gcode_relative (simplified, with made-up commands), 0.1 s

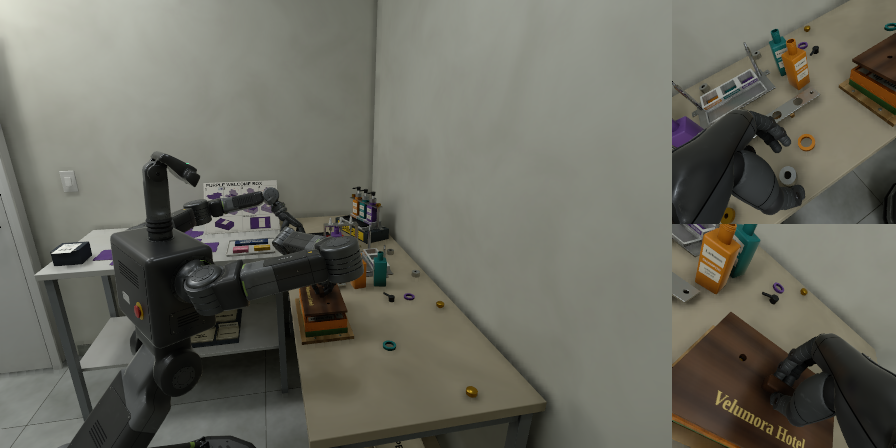R 431 -194 110, 2 -1 -100, 82 -58 2, 10, tips 15 35 124, 23 60 125, 7 60 125, -10 43 56, -22 41 51. L 588 143 143, -29 -18 -94, -68 73 7, 50, tips 15 -14 125, 24 -79 125, 6 -79 125, -10 -40 66, -21 -39 60. Base. Camera -337 -991 719, 69 65 -32, 69 -73 0

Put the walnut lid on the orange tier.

T1 G91 G1 X0.1 Y-0.1 Z-1.8 A0.0 B0.0 C0.0 S0.0
T2 G91 G1 X0.0 Y0.0 Z0.0 A0.0 B0.0 C0.0 S49.5
